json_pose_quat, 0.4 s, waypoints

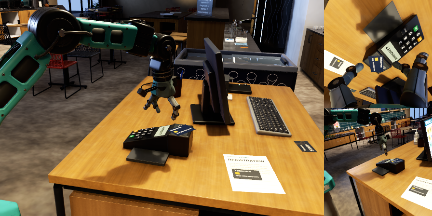R 458 -413 153, 11 -9 -99, 61 79 0, 60, tips 0 -38 115, 19 82 112, 0 37 116, -19 86 108. Camera -429 -573 517, 92 18 -36, 20 -98 2
{"arm": {"position": [0.458, -0.413, 0.153], "rotation": [0.066, 0.321, 0.944, -0.024], "gripper": 0.060, "thumb": [0.000, -0.038, 0.115], "index": [0.019, 0.082, 0.112], "middle": [0.000, 0.037, 0.116], "ring": [-0.019, 0.086, 0.108]}}

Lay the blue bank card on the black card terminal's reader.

{"arm": {"position": [0.431, -0.388, 0.167], "rotation": [0.064, 0.321, 0.945, -0.023], "thumb": [0.000, -0.038, 0.114], "index": [0.019, 0.085, 0.109]}}
